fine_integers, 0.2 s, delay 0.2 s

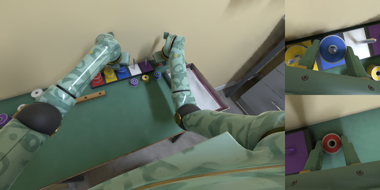R 621 -301 21, 50 -1 -87, -1 -100 0, 34. L 626 -85 67, 45 -22 -87, -42 -91 1, 49. Base. Head -20 57. Camera 146 -24 524, 51 -19 -84, -35 -94 0
62138,-30137,2122,30307,-154,8116,3408,62622,-8509,6653,28572,-6339,7628,4878,0,0,0,-3533,10006

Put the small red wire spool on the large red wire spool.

62158,-30142,2085,30310,-146,8107,2413,62668,-8533,5556,28567,-6339,7640,3879,9,19,0,-3543,10006
